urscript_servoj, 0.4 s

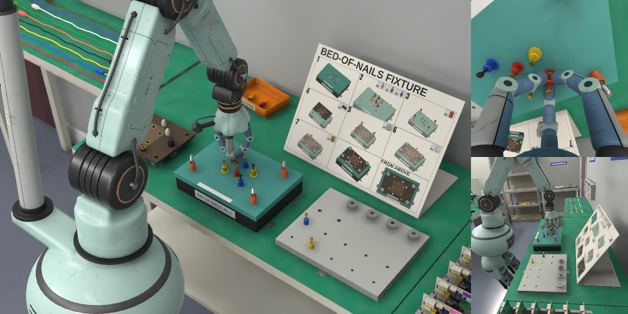R joints -6 23 123 -2 26 -25, 387 40 885, 0 0 -100, 84 54 0, 7, tips 0 -12 145, 10 6 146, -10 5 146. Torso joints 281. Base. Camera -673 -949 2081, 56 52 -64, 65 -76 -5
servoj([-0.1003, 0.4086, 2.1426, -0.0375, 0.4586, -0.4337])
rq_move(242)
set_thumb([0.000, -0.012, 0.145])
set_index([0.010, 0.006, 0.146])
set_middle([-0.010, 0.005, 0.146])
set_torso([0.281])
set_base([0.000, 0.000, 0.0000])

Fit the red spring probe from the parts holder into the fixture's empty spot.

servoj([-0.1000, 0.4146, 2.1426, -0.0377, 0.4524, -0.4337])
rq_move(255)
set_thumb([0.000, 0.004, 0.137])
set_index([-0.009, -0.006, 0.132])
set_middle([0.010, -0.006, 0.133])
